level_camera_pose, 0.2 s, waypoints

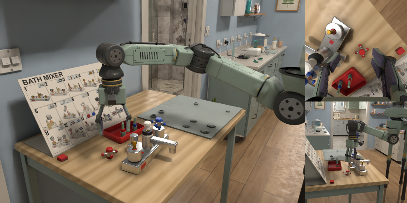R -126 371 765, 0 100 0, -99 0 -13, 76. Base. Camera 495, 0 34 94, 100 0 0
R468593441500600500401500487076 B500500500

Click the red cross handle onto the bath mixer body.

R464599444500600500404500472076
